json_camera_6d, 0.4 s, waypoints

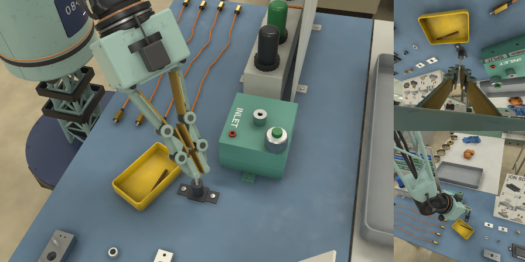R -5 53 673, 41 87 27, 81 -48 34, 5. Camera 646, -7 -64 -76
{"arm": {"position": [-0.005, 0.053, 0.673], "rotation": [-0.425, -0.084, 0.901, 0.808, -0.484, 0.336], "gripper": 0.005}}

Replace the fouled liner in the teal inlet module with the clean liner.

{"arm": {"position": [-0.006, 0.046, 0.666], "rotation": [-0.425, -0.085, 0.901, 0.808, -0.484, 0.336], "gripper": 0.000}}
